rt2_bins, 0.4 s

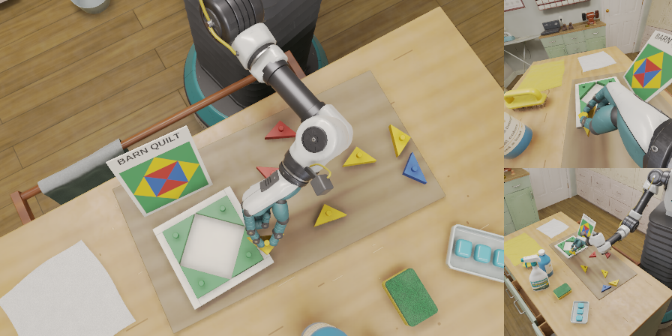R 536 -479 970, 56 -42 -71, -60 -80 0, 1, tips 15 35 124, 16 57 125, 7 43 69, -10 41 61, -22 40 55. Base. Camera 585 -558 1850, -19 17 -97, 68 74 0

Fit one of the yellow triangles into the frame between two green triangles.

0 112 72 119 127 130 201 255 129 130 128 129 127 128 128 129 126 128 128 127 128 128 127 128 128 128
